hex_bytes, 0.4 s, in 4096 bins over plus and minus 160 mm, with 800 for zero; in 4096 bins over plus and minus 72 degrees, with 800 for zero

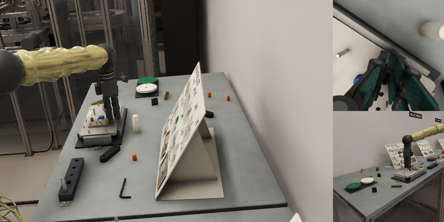R -255 600 1308, 1 100 0, 31 0 -95, 11. Base. Camera 672, -3 42 91, 100 8 0

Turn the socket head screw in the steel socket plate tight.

7F78588038027FDA84FFC800800800
